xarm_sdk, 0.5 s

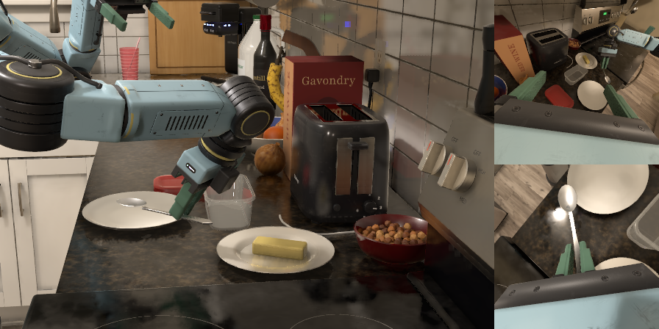R 440 -267 954, -43 33 -84, 62 79 0, 13. L 390 149 1208, 53 -71 -46, -79 -61 2, 110. Camera 403 -1311 1329, 13 95 -28, 99 -13 0
right.set_servo_cartesian([440.2, -266.8, 954.2, -179.8, -33.0, 141.9])
right.set_gripper_position(101)
left.set_servo_cartesian([390.1, 149.3, 1208.3, 177.2, -62.5, -49.8])
left.set_gripper_position(850)

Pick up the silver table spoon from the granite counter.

right.set_servo_cartesian([452.0, -265.9, 967.3, -179.7, -33.4, 120.3])
right.set_gripper_position(0)
left.set_servo_cartesian([390.1, 149.5, 1208.3, 177.2, -62.5, -49.8])
